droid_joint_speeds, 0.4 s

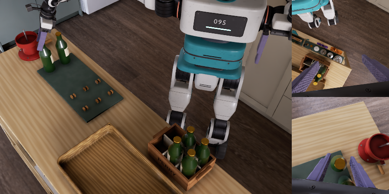R joints 86 117 -86 77 -98 67 23, 194 -831 183, 20 -37 -91, -88 -48 0, 58. L joints 155 34 -124 89 140 -102 44, 389 206 460, 0 0 -100, 0 100 0, 128. Torso joints 360. Base. Camera 1216 -39 1140, -64 -16 -75, -24 97 0

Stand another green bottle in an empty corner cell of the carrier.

[0.00, 0.00, -0.06, 0.00, 0.01, -0.06, 0.01, 0.86, 0.00, 0.00, 0.00, 0.00, 0.00, 0.00, 0.00, 0.00, 0.000, 0.000, 0.000, 0.000]
